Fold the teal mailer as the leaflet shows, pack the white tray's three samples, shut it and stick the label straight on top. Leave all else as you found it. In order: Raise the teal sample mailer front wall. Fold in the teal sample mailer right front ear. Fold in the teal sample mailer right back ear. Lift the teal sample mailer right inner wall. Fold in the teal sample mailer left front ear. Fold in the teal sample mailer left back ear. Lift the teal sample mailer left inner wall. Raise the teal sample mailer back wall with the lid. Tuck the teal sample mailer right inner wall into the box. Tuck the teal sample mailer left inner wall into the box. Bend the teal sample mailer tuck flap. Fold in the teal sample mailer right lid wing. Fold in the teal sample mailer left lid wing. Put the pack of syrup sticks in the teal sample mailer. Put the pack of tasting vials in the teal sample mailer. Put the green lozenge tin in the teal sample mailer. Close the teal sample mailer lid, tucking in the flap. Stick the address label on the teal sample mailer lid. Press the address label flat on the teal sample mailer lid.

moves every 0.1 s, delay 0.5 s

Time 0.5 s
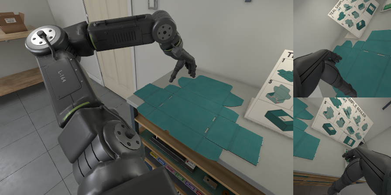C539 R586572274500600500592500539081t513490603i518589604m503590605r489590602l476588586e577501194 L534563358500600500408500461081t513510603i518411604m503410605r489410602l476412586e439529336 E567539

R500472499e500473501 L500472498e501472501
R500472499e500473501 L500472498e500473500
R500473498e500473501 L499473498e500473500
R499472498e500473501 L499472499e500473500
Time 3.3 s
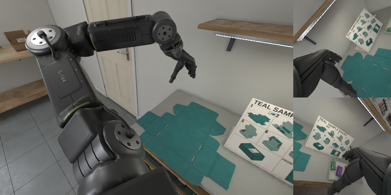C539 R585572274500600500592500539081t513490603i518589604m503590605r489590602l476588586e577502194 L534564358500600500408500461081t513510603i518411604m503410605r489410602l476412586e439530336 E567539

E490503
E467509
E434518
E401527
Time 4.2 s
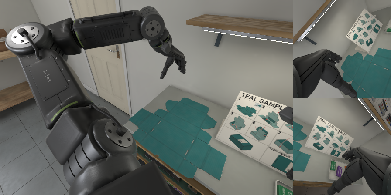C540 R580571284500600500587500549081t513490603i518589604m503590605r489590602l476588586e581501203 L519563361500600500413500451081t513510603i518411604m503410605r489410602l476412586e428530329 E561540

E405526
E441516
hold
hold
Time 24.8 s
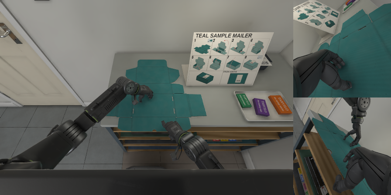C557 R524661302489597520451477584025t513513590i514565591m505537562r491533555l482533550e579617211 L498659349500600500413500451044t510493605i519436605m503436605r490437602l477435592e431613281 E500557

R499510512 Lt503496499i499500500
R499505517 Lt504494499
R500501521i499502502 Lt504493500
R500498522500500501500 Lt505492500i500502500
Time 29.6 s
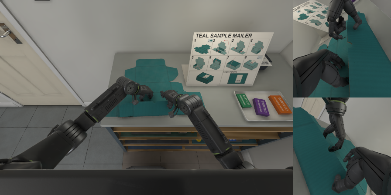C557 R524652341489598518451479584026t515513590i513566591m505537562r491533555l482533550e577623250 L498659349500600501413500451033t512482604i518437605m503436605r490437602l477435592e432613282 E500557

Rt497500501
hold
Lt501507501i500501500m500501500
R500503498 Lt501504501
R500492485 Lt501502501
R502479470 Lt501500500i500501500
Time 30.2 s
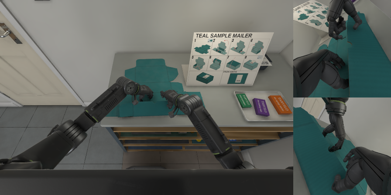C557 R524652341489598518451480584026t515513590i513566591m505537562r491533555l482533550e577623250 L498659349500600501413501451040t513488604i518437605m503436605r490437602l477435592e432613281 E500557

R507471457 Lt500498500
R513471451499501501500i500497500 L497507497t500496500i499501500
R515478458495504507500t500504499i500496499l501500499 L497487498t500494500
R514485468489507515500t501506499i501495499m500500498r500501498l501500498 L496464496499498499500t500493500
R510492478484510523500t501507498i501495499m500500497r500500498 L492447485498489494500t500494500
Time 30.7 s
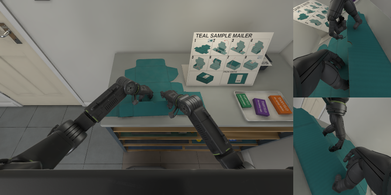C557 R524651338490598518451480584026t513513591i513566591m505537562r491533555l482533550e578623247 L498659349500600500413500451044t514493605i518437605m503437605r490437602l477435592e432612281 E500557

R507496483481511526500t501502500i500498501m500500501r500500501l500500501 L486443469496479489500t499496500
R503498488486509520500t501501500 L481448456495472485500i500499500
R501499492t500502500i500495499m500500501r500500501l500500501 L479453451494468483500
R500500497497502504500t500499500i500501500m500500501r500500501 L479467450493467482500
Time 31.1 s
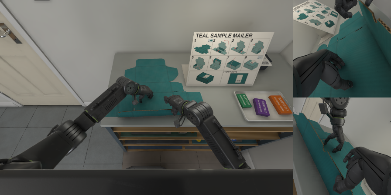C557 R528643324486598516453479586023t513514591i514563591m505537562r491534555l482533550e585620235 L498658348500600500413499451040t513489605i517437605m503437605r490437602l477435592e430612281 E500557

R500500499t500499500i500501500 L480483450493467482500
L483500452493469483500
L485510456494472485500
L490510469496480490500
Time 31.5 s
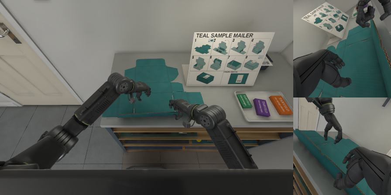C557 R530641318463593501468486594017t514519590i514560592m505537562r491534555l482533550e586619230 L494640339512599497426507433035t513485605i517437605m503437605r490437602l477435592e421615269 E500557

L494507482
L498503493499496498500
hold
hold
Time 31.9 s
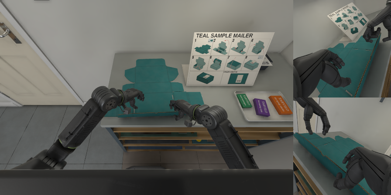C557 R530641318461592500469487594018t514518590i514560591m505537563r492534556l482533550e586619230 L489635323532595498456513411035t513485605i517437605m503437605r490437602l477435592e417621248 E500557

hold
hold
hold
R500500497 L499500499
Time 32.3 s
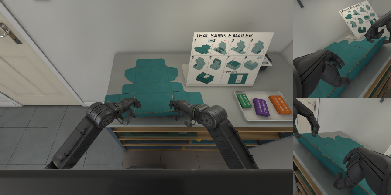C557 R530641318461592500469487594018t514518590i514560591m505537563r492534556l482533550e586619231 L487637318538592500469513406035t513485605i517437605m503437605r490437602l477435592e417622241 E500557

L499501499
hold
hold
hold
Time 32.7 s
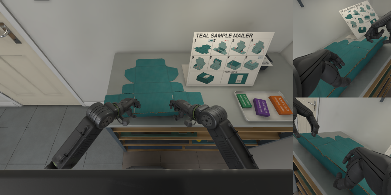C557 R530641318461592500469487594018t514518590i514560591m505537563r492534556l482533550e586619231 L487637318539592500469513406035t513485605i517437605m503437605r490437602l477435592e417622240 E500557

hold
R503503501504498500500 L503504497504498500500t500499499i500501500r500503500l500503500
R506506504507496500500t500503500i500498500 L506508496507496500500t500493499i500503500m500501500r500505500l500506500
R506512505507496500500t500502500m500500499r500500499 L506515497507496500500t500497500i500502500m500502500r500502500l500501500
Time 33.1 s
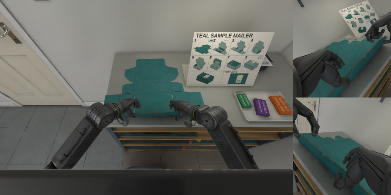C557 R530641318461592500469487594018t514518590i514560591m505537563r492534556l482533550e586619230 L487637318539592500469513406035t513485605i517437605m503437605r490437602l477435592e417622240 E500557

R504517504t501505499i501495499m500500497r500500498l500500498 L504519500t500496500i500505500m500505500r500505500l500504500
R501520504t500503500i500497500m500500499r500501500l501500500 L501521502t500497500m500505500l500504500
R500519504t500503499i500497499 L499519503i500505500m500505500
R499513502t500499501i500500501m500500502r500500501l500500501 L499513502t500496500i500502500m500501500
Rt500501500i500498500m500500501 Lt501489497i500505499m500502499
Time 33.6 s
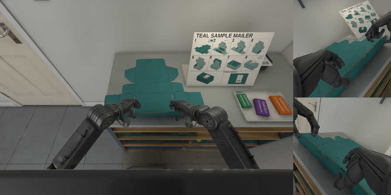C557 R531642319461592503466483593016t514519590i514559591m505537563r492534556l482533550e588618229 L488639317539592505472517406031t513481604i517438605m503438605r490440602l477439592e419622236 E500557

R500502499t501505498i501493498m500500498r500500498l500500498 Lt500499500i500501500m500501500
Rt500503500i500498500m500500501r500500499l501500500 Lt500495498i500504499m500503499r500505500l500505500
Rt500503501i500496501m500500501r500500501 L499500499t501490497i500506498m500504499l500506500
Rt500502502i500497502r500500501l500500501 L499500499t502483494i500510497m500506498r500505500
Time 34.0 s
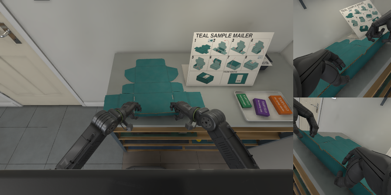C557 R531649321461592505465480592010t514523590i515555591m505537561r492534555l483533550e588618230 L489645318538592508473520406022t513478604i517443605m503443605r490444602l477442592e420623235 E500557

Ri500496501
Rt500503500i501495500 Lt501490496i500507498m500504499r500502500l500502500
Rt500504499i501494499 Li500508498r500502500
Rt500504499i501495499 Lt500491496i500509497m500502500r500502500l500502500
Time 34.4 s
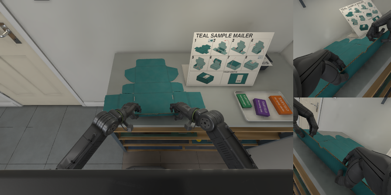C557 R531650321461592505465480592005t515526589i515551590m505537561r492534554l482533549e588618230 L489646319538592508473519406015t513473603i517446605m503445605r490445602l477444592e420623234 E500557

Rt500504500i500500499 Lt500490496m500502500r500502500l500502500
Rt501503498i501496497m500500499 Lt500489496i499509497m500502500r500502500l500502500
Rt501508495i502491494m500500497r500500498l500500498 Li499510497m500502500r500502500l500502500
R498499499t501511493i502487492l501500498 L499499499t501488495m500502500r500502500
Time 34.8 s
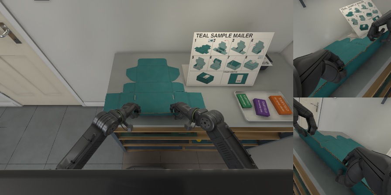C557 R532650321461592505465480592000t515529591i516547592m505537562r492534555l482533550e588618230 L488647319538592508473519406000t514464601i518451604m503451603r490451602l477449592e420623234 E500557

R493497498m500500497r500500497l501500498e492504499 L494498499i500511496m500503499r500502500l500502500
R487496496500501500500t501512493m500500497l501500498 L487496498500501500500t501487494i500512496m500503499
R477496494500502500500r500500498 L478496497500502500500
R471497493500502500500i502488492m500500497r500500498l500500498 L471497497500503500500
R470498493500502500500 L471499497
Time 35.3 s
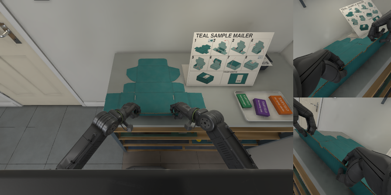C557 R531650321461592505465480592000t515531590i516545591m505537561r492534554l482533549e588618230 L488646319538592508473520406000t514464602i517451604m503453603r490454602l477452592e420623234 E500557

R474498494500502500500m500500497r500500498l500500498 L475500497500502500500
R484499495 L485500498
R492499497m500500498r500500498l500501498 L493500498500501500500t500485494i498512495m500502500r500501500l500501500
hold
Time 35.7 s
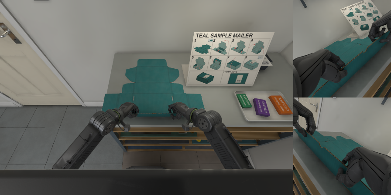C557 R527649320461592505467480592000t516531590i516544592m505537557r492534552l483533547e582621228 L484646318538592508472519406000t514464602i519452605m503454603r490455602l477454592e414620234 E500557

hold
Rm500501498r500501499l500501499 Li499513495m501503499r500502500l500502500
hold
R500500499 L500501499
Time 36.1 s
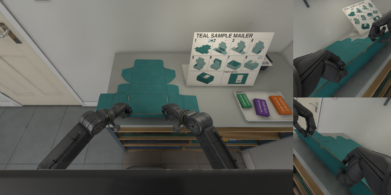C557 R520649318461592506469481593000t515531590i516544592m505537555r492533550l482533545e577623227 L477645318539592507470520407000t515464602i519452605m503454603r490455602l477454592e408617233 E500557

R500502499 L500503499
R500503499t500506497i501494497 Lt500492497i501507498m500502500
Rt500499500i500499500m500500501 Lt500499500i501500500m499500500r500499500
Ri500501500m500500501 L500502499t500501500i500499500m500499500l500498500
Rt500499500i500502500 Lt500501500i499498500m500498500r500498500l500497500
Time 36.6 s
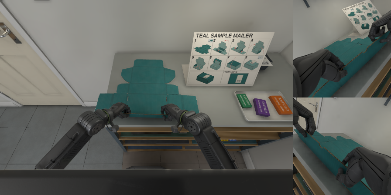C557 R519649318461592506469480593000t515531590i516544592m505538553r492534548l482535543e576623227 L476646318539592507470520407000t514464603i516452605m504454604r490457603l476456592e407617233 E500557

Rt500498500i500503500 Lt500502500i499498500m500497500r500497500l500496500
Rt500497500i500503500m500500499 Lt500502500i499498500m500497500r500497500
Rt500495500i499507500m500499503r500500502l500499502
Rt500497500m500499504r500499503l501498503 Lt499504501i501500500m500498501r500494500l500495500
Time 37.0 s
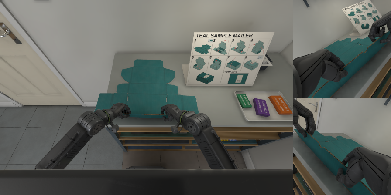C557 R519649318461592506469480593000t515529591i516544592m505538553r492534548l482535543e576623227 L476646318539592507470520407000t514465603i517451605m503454604r490457602l477456592e407617233 E500557

Rt499500500m500500505l500499504 Lt499505501m500498501r500494500l500495500
R500500499m500500505r500500505 Lt499505501i502500500l500494500
R500497499t499496500i499506500m500499504l500500502 L500496499t499507501i501495500m500495500r500494500l500493500
R500492497t499490500i499511500m500499503 L500491498t500512500i501490500m500489500r500492500l500492500
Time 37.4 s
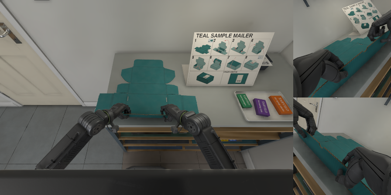C557 R519649318461592506469480593004t515527591i516547592m505538553r492534548l482535543e576623227 L476647318539592507470519407005t514467603i516449605m504451604r490454602l477452592e408617233 E500557

R500483496t499489501i498512500r500500502l501499503 L500483496t500516500i500485500m500485500r500487500l500488500
R500475494t499492501 L500476494r500491500l500488500
R508476494505497495500t500496499 L503475501501506503500t500501500i499500500m500501500r500499500l501498499
R522485495514493487500 L507479515502518508500t500502500i500499500m500499500r500497500l501497499
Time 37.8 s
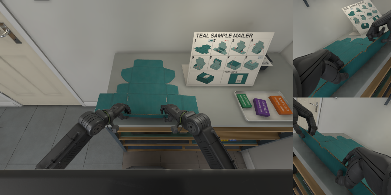C557 R519649318461592506469481593009t514525591i515554592m505537560r492534554l482533547e576623227 L476646318539592507470519407013t513473604i517448605m504448605r490447602l476445592e407617233 E500557

R538496496520489481500 L511485529503528513500t500503500i500497500m500496500r500494500l500496500e490488566
R550502498521488480500 L513489538504534515500t500510500i500489500m500489500r500488500l500490500
R547503499517490484500 L514496542505537516500t500503500i500497500m500497500r500497500l500498500
R531501499 L516507543505538516500t500506500i500495500m500495500r500495499l501498500
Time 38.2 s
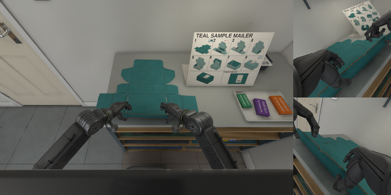C557 R520643317462592507468480593025t513514591i513566592m505537562r492534555l483532550e577623227 L476640317538592507469520407040t513487604i517435605m504435605r490436603l477433592e406616234 E500557

R515500499505498495500 L518518543505538517500t500509500i500492500m500491500r500492499l500494498
L519526543505537517500t500510500i500490500m500490500r500490500l500492498
L516536540505532514500l500494498
L512548534504524510500
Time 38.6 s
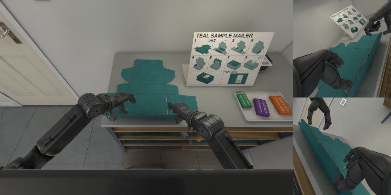C557 R532642317478595522454470584026t514513590i513566592m505537562r492534556l483532550e587618224 L479637325527596500442516420050t513492605i517429606m504429605r489428603l477426592e404613250 E500557

L508553524502515506500
L504548513
L501535505
hold
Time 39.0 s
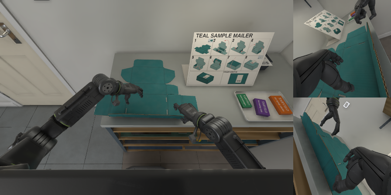C557 R537643317483595527449468580026t514513590i513566592m505537562r492534556l483532550e594613222 L485645341506600498410504456069t513502605i517420606m503420605r489419602l477420590e413607277 E500557

L498511498501500501500
hold
hold
R499500501 Lt500499500m499498501
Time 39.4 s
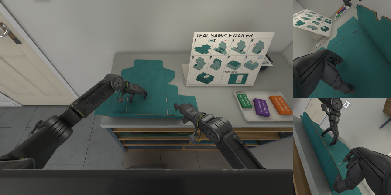C557 R537643316483595527450468580026t514513590i513566592m505537562r492534556l483532550e594613222 L487659348501600499405501469070t513503605i517419606m504420605r489419602l477420590e422608282 E500557

Lm499497502
hold
R499500502
R499500503 Lm499496502
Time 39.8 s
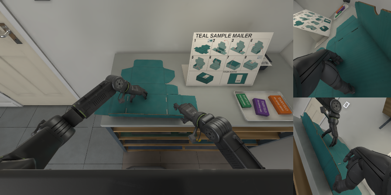C557 R537643317483595527450468580026t514513590i513566592m505537562r492534556l483532550e594613223 L487660349501600501405501469071t512503604i517419606m504421604r489419602l477420590e422608284 E500557

Lt500498501
hold
Lm499495502
hold
Lt501498500
R500501501
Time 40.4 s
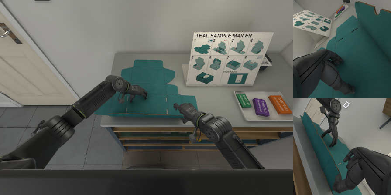C557 R537643317483595527450468580026t514513590i513566592m505537562r492534556l483532550e594614224 L487660349501600501405501469071t512503604i517419606m504421605r489419602l477420590e422608284 E500557

R500501498500501500500 Lm499494502
R501503496500503501500
R501515499
R501528506 Lm499494501
R501526515499495499500
R501514524498487498500 Lt501499500
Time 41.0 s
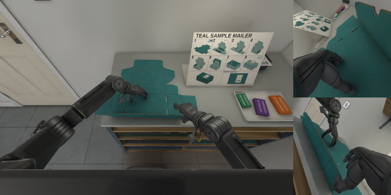C557 R537643318483595527450468580026t514513590i513566592m505537562r492534556l483532550e594614223 L487659349501600501405501469070t512502605i517419606m504420605r489419602l477420590e422608284 E500557

R498501532496476497500e537480567
R493495536493467497500e536473583
R484493535491461496500e521476589 Lm498494501
R476492532490458497500e500483586 Lt501499500
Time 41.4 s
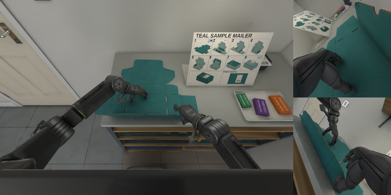C557 R538646317483594528452467581026t514513590i513566592m505537562r492534556l483532550e593614222 L487659349501600501405502469070t512502605i517419606m504420606r489419602l477420590e422608284 E500557

R466491524491458498500t500501500
R459491514491461500500 Lm498493501
R455493501491467501500t500501500 Lm498492501
R455497490491474501500
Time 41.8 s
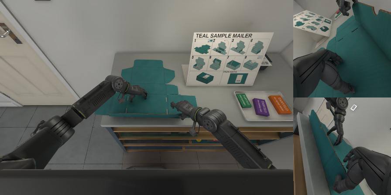C557 R535650326480596518431473567026t514513590i513566592m505537562r492534556l483532550e602608246 L487660349501600501405502469070t512502604i517419606m504420605r489419602l477420590e422608283 E500557

R459507484491481498500t500501500
R464516482492486494500
R472521483494491493500 Lm498492501
R479522485495493493500t499501500 Lt501499501
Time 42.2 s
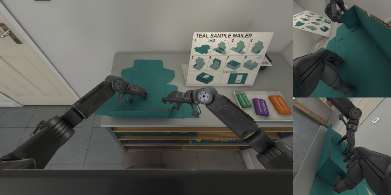C557 R525648332478598498408480533026t514513591i513566592m505537562r492534556l483532550e595607268 L487660348501600501405502469070t513503604i517419606m504420605r489419602l477420590e422608283 E500557

R487517489497496495500 L499511499m498492501
R492512492498497496500t500501500
R496508496 Lm498491501
hold
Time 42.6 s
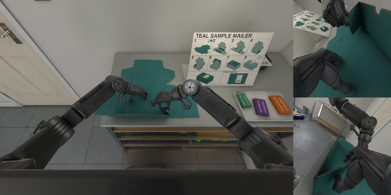C557 R514649328481597486402484515026t514513591i513566592m505537562r492534556l483532550e588608274 L487660349501600501405502469070t513502604i517419606m504420605r489419602l477420590e422608283 E500557

R500502500
R501499501
R508485504502503504500 Lt500499500m497491501
R517469508504507507500 Lm497490501
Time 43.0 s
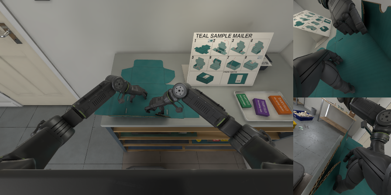C557 R508655323490598480401491509025t513513590i513566592m505537562r492534556l483532550e583610277 L487660349501600501405501469070t513502605i517419606m504420605r489419602l477420590e422608283 E500557

R529462516506511509500
R539466522508514507500
R546472520510520505500t501500500
R548476513510526502500
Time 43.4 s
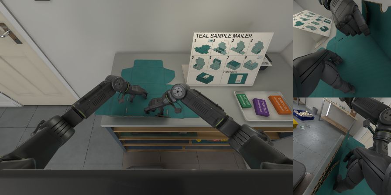C557 R508656323490598480401492508025t513514590i513566592m505537562r492534556l483532550e584610276 L487660349501600501405501469070t513502605i517419606m504420605r489419602l477420590e422608283 E500557

R532483499509533500500t500499500
R511490487507535499500
R497495485505528500500
Lt501500500m497489501
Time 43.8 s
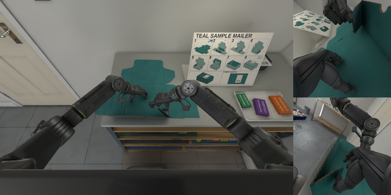C557 R517645328480597489403482519025t513514590i513566592m505537562r492534556l483532550e594606271 L487660349501600501405501469070t513502605i517419606m503420605r489419602l477420590e422608283 E500557

Lt501500500
hold
Lm498489500
hold
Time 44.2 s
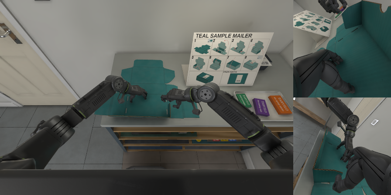C557 R526640328480598506416479550026t514513591i513566592m505537562r492534556l483532550e603605258 L487660349501600501405501469070t512502605i517419606m503420605r489419602l477420590e422608284 E500557

R497501497501506500500
R491501488502517500500
R485501479504529500500e469534454
R481500474505537501500
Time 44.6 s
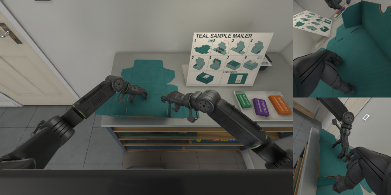C557 R525639326480597510421478557026t513513591i513566592m505537562r492534556l483532550e603606256 L487660349501600501405502469070t512502605i517419606m503420605r489419602l477420590e422608283 E500557

R480503474505535501500 Lm497488500
R477513475504525501500
R478523483
R484528498 Lt501501500
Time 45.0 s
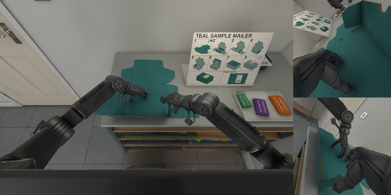C557 R524639324481597513427477564026t513513591i513566592m505537562r492534556l483532550e602607253 L487660349501600501405502469070t513502604i517419606m504420605r489419602l477420590e422608283 E500557

R492524512 Lm499492500
R498513521499500499500 Lm499494500
R500504524 Lt500497500i500501500m501498500
R501498524498500499500 Lt500491501i500503501m501503501
